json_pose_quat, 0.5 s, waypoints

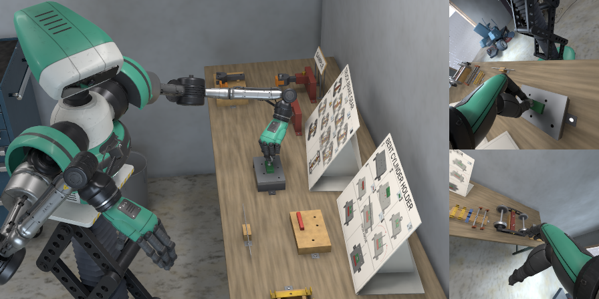R 408 -436 487, 0 0 -100, 100 0 0, 96, tips 15 -12 123, 21 106 124, 4 106 125, -13 107 122, -28 104 102. L 394 483 91, 2 0 -100, 31 95 1, 0, tips 15 -40 124, 16 -52 126, 7 -44 63, -10 -42 57, -22 -42 51. Base. Camera 937 -1314 1425, -30 77 -57, 94 34 -4
{"right": {"position": [0.408, -0.436, 0.487], "rotation": [0.002, -0.707, -0.707, 0.001], "gripper": 0.096, "thumb": [0.015, -0.012, 0.123], "index": [0.021, 0.106, 0.124], "middle": [0.004, 0.106, 0.125], "ring": [-0.013, 0.107, 0.122], "little": [-0.028, 0.104, 0.102]}, "left": {"position": [0.394, 0.483, 0.091], "rotation": [0.009, 0.158, 0.987, 0.001], "gripper": 0.000, "thumb": [0.015, -0.040, 0.124], "index": [0.016, -0.052, 0.126], "middle": [0.007, -0.044, 0.063], "ring": [-0.010, -0.042, 0.057], "little": [-0.022, -0.042, 0.051]}, "base": [0.000, 0.000, 0.000]}

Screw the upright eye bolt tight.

{"right": {"position": [0.407, -0.437, 0.487], "rotation": [0.000, -0.707, -0.707, 0.000]}, "left": {"position": [0.393, 0.483, 0.092], "rotation": [0.008, -0.353, 0.936, 0.002], "thumb": [0.015, -0.035, 0.123], "index": [0.016, -0.060, 0.126], "middle": [0.007, -0.043, 0.064], "ring": [-0.009, -0.041, 0.058], "little": [-0.021, -0.041, 0.051]}, "base": [0.000, 0.000, -0.001]}
